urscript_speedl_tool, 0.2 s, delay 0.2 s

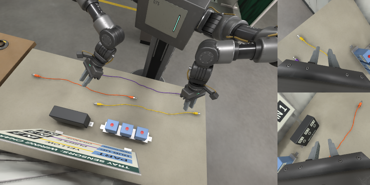R -205 625 374, -56 72 -41, -50 10 86, 28. L 327 603 256, 11 92 -37, -91 -6 -42, 28. Base. Camera 759, 11 88 47, 99 -13 0

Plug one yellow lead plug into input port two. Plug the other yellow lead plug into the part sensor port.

speedl(in_tool([-0.063, -0.065, 0.013, -0.25, -0.23, 0.33]), a=5) # right
rq_move(189) # right
speedl(in_tool([-0.003, -0.054, 0.061, 0.34, 0.08, -0.61]), a=5) # left
rq_move(191) # left
set_base([0.000, 0.000, 0.00])
